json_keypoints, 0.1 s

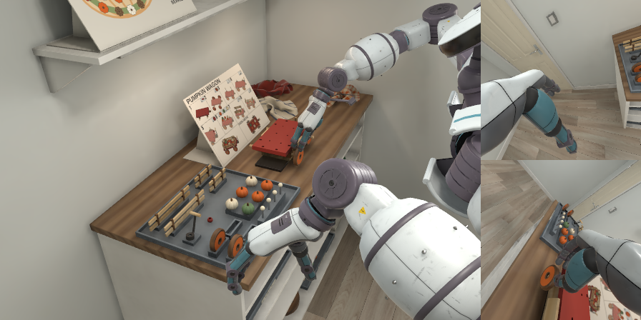R 628 -209 112, 32 0 -95, 10 99 3, 24, tips 21 36 153, 33 80 155, 9 81 154. L 379 538 268, 1 0 -100, -83 -56 -1, 119, tips 21 14 152, 30 -130 154, 6 -130 154. Base. Camera 120 1052 897, 44 -72 -53, -87 -49 -6
{"right": {"points": [590.2, -208.7, 226.0, 626.1, -230.6, 111.5, 630.6, -187.1, 112.9], "thumb": [21.1, 36.3, 152.7], "index": [33.5, 80.3, 154.6], "middle": [9.2, 80.5, 154.1]}, "left": {"points": [377.9, 538.1, 387.7, 321.1, 499.2, 267.4, 436.2, 577.1, 268.1], "thumb": [21.5, 13.7, 151.9], "index": [29.9, -129.6, 153.6], "middle": [5.8, -130.1, 154.5]}, "base": [0.0, 0.0, 0.000]}

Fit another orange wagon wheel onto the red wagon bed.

{"right": {"points": [584.9, -209.4, 222.5, 624.3, -230.6, 109.1, 621.0, -187.1, 108.1], "thumb": [21.2, 36.1, 152.7], "index": [33.5, 79.9, 154.7], "middle": [9.2, 80.6, 154.1]}, "left": {"points": [377.8, 538.3, 388.8, 321.1, 499.3, 268.4, 436.2, 577.4, 269.2]}}
